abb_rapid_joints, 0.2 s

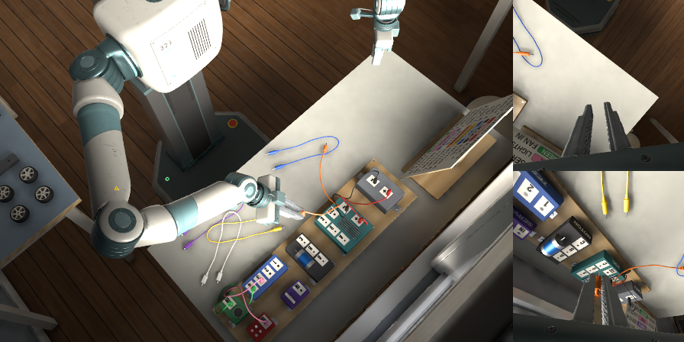R joints 97 32 -124 117 -136 38 -114, 609 -49 161, 40 41 -82, -70 71 1, 11. L joints 93 85 -101 124 86 -83 84, 425 477 213, 0 0 -100, -70 71 0, 21. Torso joints 801. Base. Camera 937 -375 1589, -33 21 -92, 68 73 -7
T_ROB_R: MoveAbsJ [96.9,32.1,-123.6,117.2,-136.0,38.4,-114.0], vmax, fine, tool0;
T_ROB_R: g_MoveTo 11.0;
T_ROB_L: MoveAbsJ [93.1,84.9,-100.7,124.0,85.8,-83.2,84.0], vmax, fine, tool0;
T_ROB_L: g_MoveTo 20.9;
Set_torso [800.6];
Set_base [0.0,0.0,0.0];

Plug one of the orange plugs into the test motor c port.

T_ROB_R: MoveAbsJ [92.2,34.5,-123.9,108.7,-136.0,31.7,-121.4], vmax, fine, tool0;
T_ROB_R: g_MoveTo 0.0;
T_ROB_L: MoveAbsJ [93.1,84.9,-100.7,123.9,85.8,-83.1,83.9], vmax, fine, tool0;
Set_base [0.0,0.1,0.0];
